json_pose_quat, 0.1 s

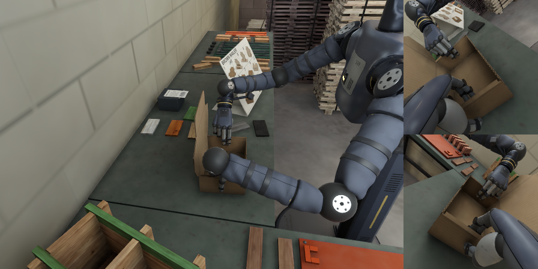R 525 34 869, 0 15 -99, -3 99 15, 4, tips 15 39 121, 24 58 124, 6 58 123, -10 43 56, -22 42 51. L 519 262 865, 3 -3 -100, -3 100 -3, 36, tips 15 -21 125, 23 -72 125, 6 -72 125, -10 -40 65, -21 -39 59. Base. Camera 454 913 1528, 16 -80 -58, -99 -17 -4
{"right": {"position": [0.525, 0.034, 0.869], "rotation": [0.002, -0.014, 0.997, 0.077], "gripper": 0.004, "thumb": [0.015, 0.039, 0.121], "index": [0.024, 0.058, 0.124], "middle": [0.006, 0.058, 0.123], "ring": [-0.010, 0.043, 0.056], "little": [-0.022, 0.042, 0.051]}, "left": {"position": [0.519, 0.262, 0.865], "rotation": [0.014, -0.014, 1.000, -0.016], "gripper": 0.036, "thumb": [0.015, -0.021, 0.125], "index": [0.023, -0.072, 0.125], "middle": [0.006, -0.072, 0.125], "ring": [-0.010, -0.040, 0.065], "little": [-0.021, -0.039, 0.059]}, "base": [0.000, 0.000, 0.000]}

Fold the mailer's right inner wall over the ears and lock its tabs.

{"right": {"position": [0.526, 0.037, 0.853], "rotation": [-0.002, -0.014, 0.999, 0.028], "gripper": 0.000, "thumb": [0.015, 0.051, 0.118], "index": [0.022, 0.050, 0.121], "middle": [0.006, 0.052, 0.120], "ring": [-0.011, 0.043, 0.056]}, "left": {"position": [0.518, 0.264, 0.853], "rotation": [0.000, -0.013, 1.000, -0.016], "gripper": 0.035, "thumb": [0.015, -0.022, 0.125], "ring": [-0.011, -0.040, 0.072], "little": [-0.022, -0.039, 0.058]}}
